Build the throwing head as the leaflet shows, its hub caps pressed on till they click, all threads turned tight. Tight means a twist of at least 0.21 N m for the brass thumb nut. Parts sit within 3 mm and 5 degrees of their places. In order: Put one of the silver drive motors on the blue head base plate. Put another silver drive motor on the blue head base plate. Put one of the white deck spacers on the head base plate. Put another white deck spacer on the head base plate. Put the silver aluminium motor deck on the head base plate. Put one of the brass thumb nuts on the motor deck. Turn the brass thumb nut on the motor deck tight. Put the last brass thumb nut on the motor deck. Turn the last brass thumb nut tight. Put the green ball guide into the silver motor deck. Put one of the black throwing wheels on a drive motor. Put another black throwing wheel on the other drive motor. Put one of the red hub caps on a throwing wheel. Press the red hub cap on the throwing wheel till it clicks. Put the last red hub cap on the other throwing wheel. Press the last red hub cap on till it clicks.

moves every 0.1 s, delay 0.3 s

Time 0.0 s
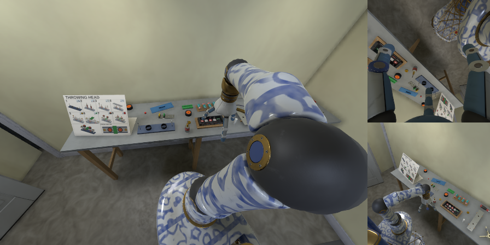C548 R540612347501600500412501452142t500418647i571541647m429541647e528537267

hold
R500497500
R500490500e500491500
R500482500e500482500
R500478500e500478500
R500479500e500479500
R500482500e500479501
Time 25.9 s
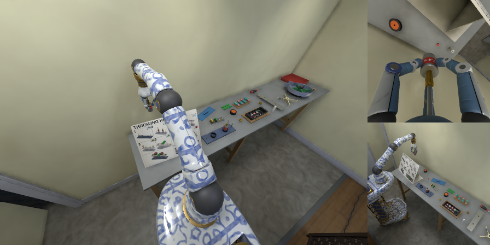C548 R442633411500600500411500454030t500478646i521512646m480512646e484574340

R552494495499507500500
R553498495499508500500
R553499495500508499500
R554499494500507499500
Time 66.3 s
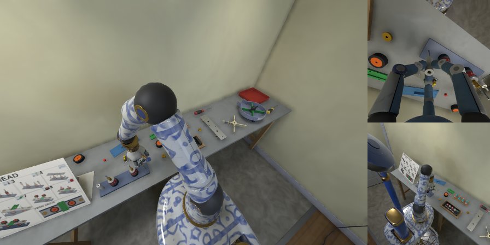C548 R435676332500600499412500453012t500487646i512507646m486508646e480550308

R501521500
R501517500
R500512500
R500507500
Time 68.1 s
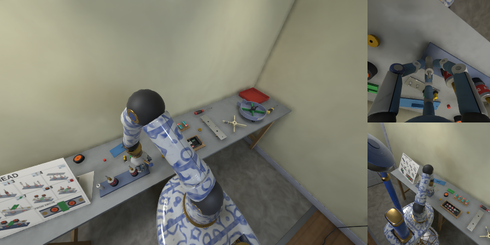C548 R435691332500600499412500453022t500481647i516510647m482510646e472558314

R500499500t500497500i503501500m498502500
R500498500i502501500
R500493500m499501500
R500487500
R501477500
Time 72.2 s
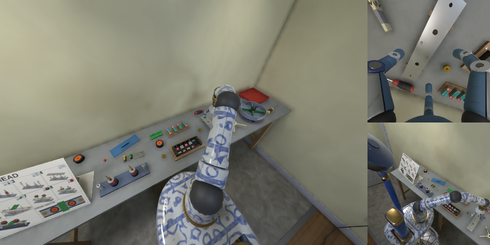C548 R555681419500600500413500451109t500437647i554531647m446531647e539581348

R500503499
R500509499t500504500i499499500m502499500
R500518499t500506500i497498500m504498500
R500525498500501500500
R500529499i497498500m503498500
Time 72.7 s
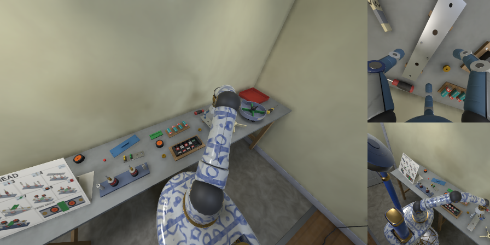C548 R555682418500600500413500451109t500437647i554531647m446531647e539581348

R500530500t500499500i498499500m502498500
R500524500t500503500i493496500m507496500
R500516499t500501500i499499500m501500500
R500509500t500503500i496498500m504498500
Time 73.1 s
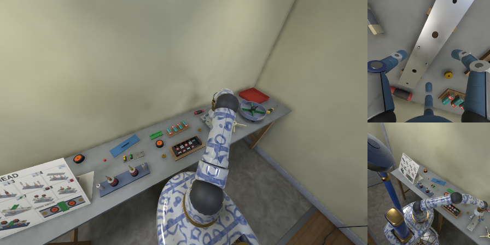C548 R555690418500600500412500452101t500442647i552530647m449530647e540586350

R500504500t500499500i502501500m497501500
R500502500
hold
Rm499501500
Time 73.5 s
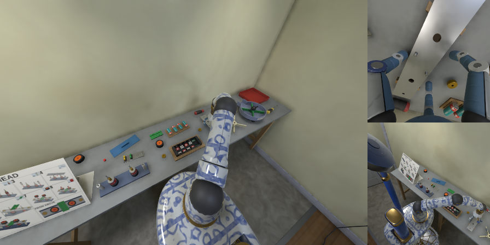C548 R555700418500600500412500452094t500444647i548527647m453527647e541591352

Rt500503500i498499500m503499500
Rt500509500i493496500m508496500
Rt500512500i490495500m510494500
Rt500499500i490495500m509495500
Rt500497500i499500500m501499500
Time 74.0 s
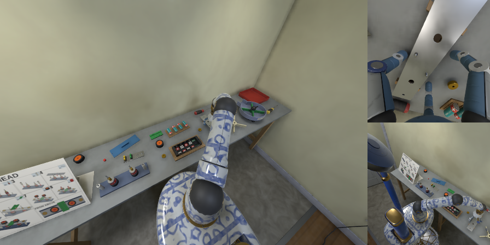C548 R555700418500600500412500452096t500444647i549528647m451528647e541591352

Rt500503499i498498499m504497499
Rt500514498i488492497m513492497
hold
Rt500513499i488492498m512491498
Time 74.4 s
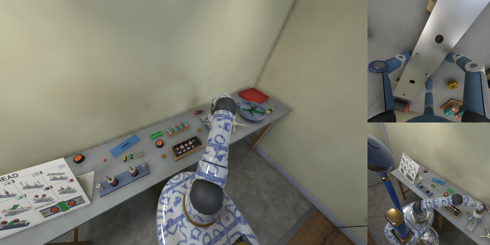C548 R555700418500600500412500452080t500448647i540524647m460524647e541591352

Rt500514499i493492499m507491499
Ri495492499m505491499
Rt500513498
Ri496491498m504490498
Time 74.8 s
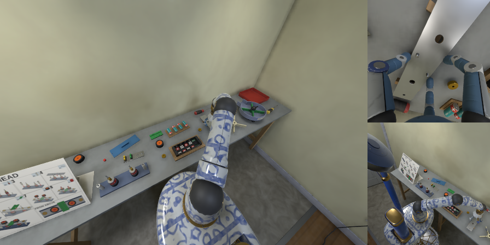C548 R555700418500600500412500452069t500451646i533522646m468522645e541591352

R500499500i493493498m508492498
R500495500
R500488499
R498477497
R494467496500502500500t500509499i500496500m500495499
R486463489500505500500t500507499i503497500m498496500
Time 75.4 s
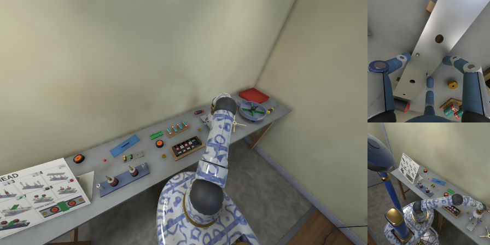C548 R555699418500600500412500452066t500452647i530522645m470522646e541591352

R477467482500507500500t500505500i505498501m496497501
R469477474500510500500t500504500i506499501m495498501
R462486469499512500500t500503500i505499500m495499500
R459493467499513500500t500501500i504501500m495502500e472471484
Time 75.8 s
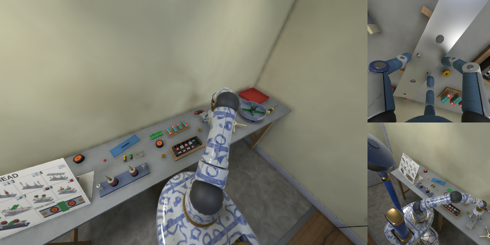C548 R552687415500600500411500455064t500452646i529522645m471522645e538580347

R460495468499513500500t500501500
R475497479499508500500
R492499493
hold
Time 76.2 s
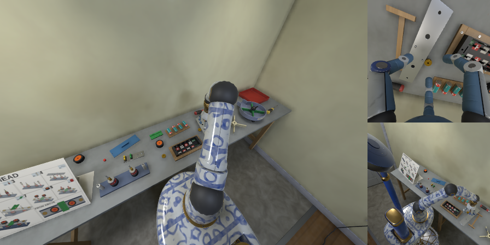C548 R539680405500600501405500468067t500456646i535521646m466520646e528565340

hold
hold
R502502503500500499500t500496500i504503500m496502500
R504504507501500498500t500491500i509505500m491505500
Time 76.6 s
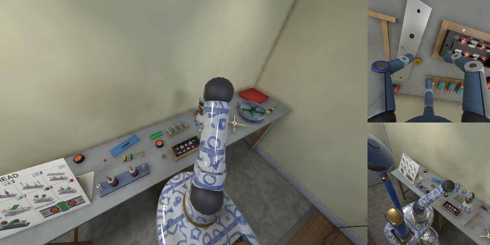C548 R530679398500600500403501477069t500457646i537521646m463521646e524562337

R506508513501499497500t500486500i513507500m487507500
R510511519501498495500
R512513523502498494500
R511513524502499494500
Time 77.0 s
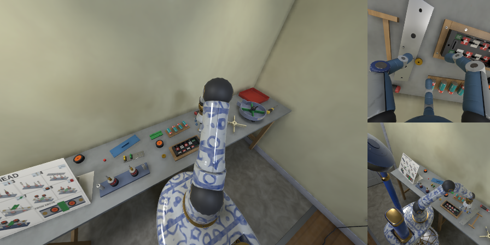C548 R531680399501600500403501477074t500454646i539522646m462522646e524563338

R509510519502499495500
R506508513501499496500
R504504507
R502502503501500499500
